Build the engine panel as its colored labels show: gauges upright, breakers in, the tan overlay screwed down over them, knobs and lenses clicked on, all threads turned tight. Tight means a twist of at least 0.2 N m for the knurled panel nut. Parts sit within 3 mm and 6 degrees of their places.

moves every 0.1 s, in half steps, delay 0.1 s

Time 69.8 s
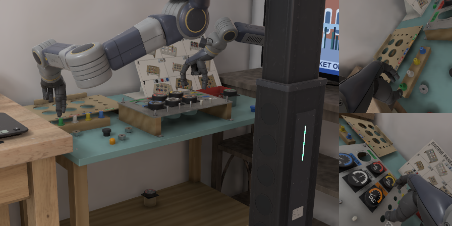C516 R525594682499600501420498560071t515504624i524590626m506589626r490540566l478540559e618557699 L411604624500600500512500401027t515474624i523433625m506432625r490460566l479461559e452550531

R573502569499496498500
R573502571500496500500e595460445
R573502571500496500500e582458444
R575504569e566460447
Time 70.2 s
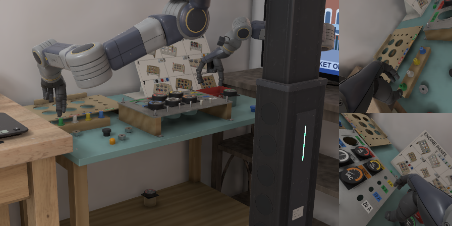C516 R541595697499600500418499558071t515504624i524590626m506589626r490540566l479539560e642550687 L411604624500600500512500401027t515474624i523433625m506432625r490460566l479461559e452550531

R572508567500498500500
R564516559500496500500
R555520549
R538524533
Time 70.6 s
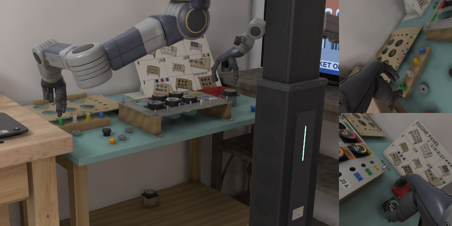C516 R555596710499600500417499556071t515504624i524590626m506589626r490540566l479539560e655543676 L411604624500600500512500401027t515474624i523433625m506432625r490460566l479461559e452550532

R519526518
R508516506499498498500
hold
hold
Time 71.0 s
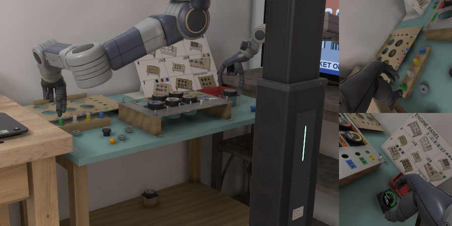C516 R562602717500600500416500555071t515504624i524590626m506589626r490540566l479539560e657543673 L411604624500600500512500401027t515474624i523433625m506432625r490460566l479461559e452550532

hold
R501500498
hold
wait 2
R499506498t500502500m500499500
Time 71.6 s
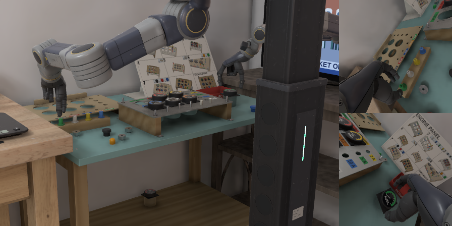C516 R562602717500600500416500555071t515504624i524590626m506589626r490540566l479539560e656543673 L411604624500600500512500401027t515474624i523433625m506432625r490460566l479461559e452550532

R499514498t500506500i500498500m500497499r500500499l500500499
R499520498t500503500m500497500r499500500l500501500
R502522499t500504500m500498500r500500499l500501500e498510499
R502518499t500509500i500496500m500495500r500500498l500500499e499508498
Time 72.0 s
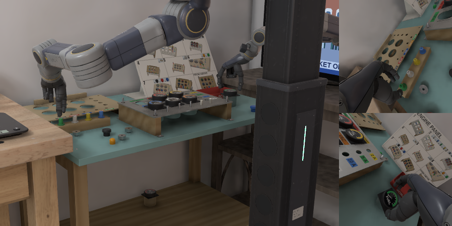C516 R562605717500600500416500555065t515508624i524588626m506587625r490540566l479539559e656545673 L411604624500600500512500401027t515474624i523433625m506432625r490460566l479461559e452550532

R501514498t500504500i500494500m500495500r501500500l500499500e496506501
R501508498t500510500i500489500m500488500r500500501e500502500
R502504499t500498500i500489500m500488500e500502500
Rt500500499i500500499m500499500e500502500
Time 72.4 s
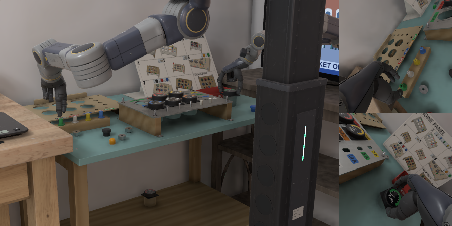C516 R562608717500600500416500555053t515514624i524582626m506581625r490540566l478539559e656546673 L411604624500600500512500401027t515474624i523433625m506432625r490460566l479461559e452550532

Rt500507499i499501499m500500499r500500499l501501499
Rt501516499i499500500m500500499r500500497l501501497 L501498498
Rt501517499i499495500m500496499
Rt500513499m500494499r500500497l501500497
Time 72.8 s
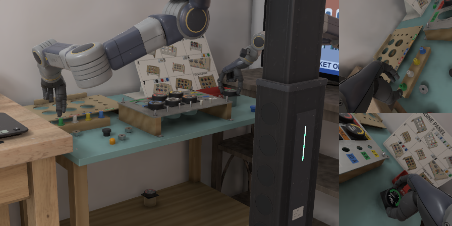C516 R562608717500600500416500555051t515514624i523581625m506580625r490540565l479539558e656547673 L411604624500600500512500401027t515474624i523433625m506432625r490460566l479461559e452550532

Rt500513498i500490499m500491498r500500497l500500498
Rl500500498
Rr500500497l500500498
R499500498
